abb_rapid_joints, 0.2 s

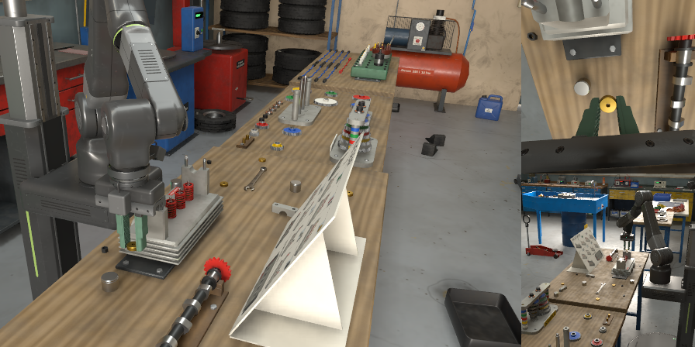R joints 44 39 84 0 57 46, 383 -398 933, 0 0 -100, 100 1 0, 21. Torso joints 445. Base. Camera 797 -1052 1400, -25 89 -40, 96 29 5
MoveAbsJ [43.5,38.6,83.9,-0.1,57.2,46.0], vmax, fine, tool0;
g_MoveTo 21.4;
Set_torso [445.3];
Set_base [0.0,0.0,0.0];

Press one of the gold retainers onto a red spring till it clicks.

MoveAbsJ [40.5,31.7,88.0,0.1,60.4,48.9], vmax, fine, tool0;
g_MoveTo 0.4;
Set_base [0.0,0.1,0.0];
